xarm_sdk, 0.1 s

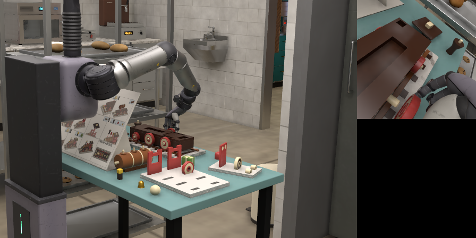R 503 -14 53, -26 -24 -93, -6 97 -24, 29, tips 12 11 105, 13 66 105, 5 38 53, -8 36 47. Base. Camera -942 -1682 615, 65 73 -22, 75 -66 2
arm.set_servo_cartesian([503.3, -14.5, 53.4, -165.8, -15.4, 179.4])
arm.set_gripper_position(301)
arm.move_thumb(12.4, 10.9, 104.5)
arm.move_index(13.0, 66.4, 105.1)
arm.move_middle(5.3, 37.7, 52.8)
arm.move_ring(-8.2, 35.9, 46.9)
base.move(0.0, 0.0, 0.0)

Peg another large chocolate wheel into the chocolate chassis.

arm.set_servo_cartesian([498.2, -13.6, 53.6, -165.8, -15.4, 180.5])
arm.set_gripper_position(140)
arm.move_thumb(13.4, 23.1, 103.3)
arm.move_index(13.9, 54.9, 103.4)
arm.move_ring(-8.2, 35.9, 46.8)
base.move(-0.1, -0.1, 0.0)
